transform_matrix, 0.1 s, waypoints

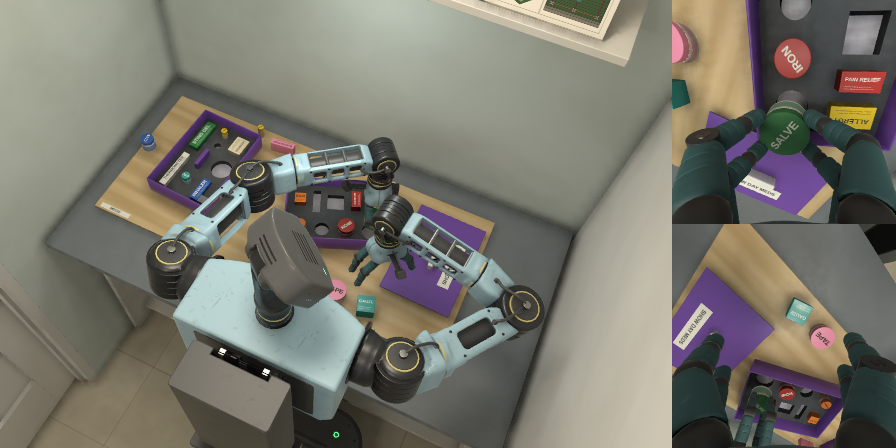R 353 -110 199, 0 0 -100, -69 72 0, 112, tips 19 -66 131, 19 66 131, -19 66 131, -19 -66 131. L 523 -26 112, -11 -4 -99, 92 39 -11, 34, tips 19 25 130, 19 -25 131, -19 -25 131, -19 26 131. Base. Camera -345 -266 1555, 48 19 -86, 42 -91 3
right matrix: -0.720 -0.694 -0.002 0.353 -0.694 0.720 -0.001 -0.110 0.002 0.001 -1.000 0.199; gripper: 0.112; thumb: 0.019 -0.066 0.131; index: 0.019 0.066 0.131; middle: -0.019 0.066 0.131; ring: -0.019 -0.066 0.131
left matrix: -0.389 0.915 -0.105 0.523 0.921 0.387 -0.039 -0.026 0.005 -0.112 -0.994 0.112; gripper: 0.034; thumb: 0.019 0.025 0.130; index: 0.019 -0.025 0.131; middle: -0.019 -0.025 0.131; ring: -0.019 0.026 0.131
base: 0.000 0.000 0.000

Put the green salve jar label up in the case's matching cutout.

right matrix: -0.720 -0.694 -0.002 0.353 -0.694 0.720 -0.002 -0.109 0.003 0.001 -1.000 0.199
left matrix: -0.398 0.913 -0.094 0.525 0.917 0.396 -0.043 -0.027 -0.002 -0.103 -0.995 0.105; gripper: 0.020; thumb: 0.018 0.020 0.129; index: 0.019 -0.015 0.128; middle: -0.019 -0.015 0.128; ring: -0.019 0.014 0.128
